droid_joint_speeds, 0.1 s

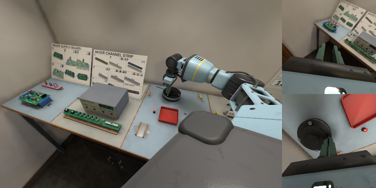R joints 73 71 -48 82 78 -93 -9, 472 -559 82, 0 -1 -100, -26 97 -1, 4. L joints 55 79 -27 121 63 -37 -156, 551 350 263, 85 -34 -41, -37 -93 0, 25. Torso joints 449. Base. Head -40 40. Camera 154 -55 533, 59 -49 -64, -64 -76 0

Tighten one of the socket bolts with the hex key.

[-0.11, -0.01, 0.14, 0.04, -0.05, -0.05, 2.06, 1.00, 0.00, 0.01, 0.00, 0.00, 0.00, 0.01, 0.00, 0.77, 0.000, 0.000, 0.000, 0.00, 0.00, 0.00]
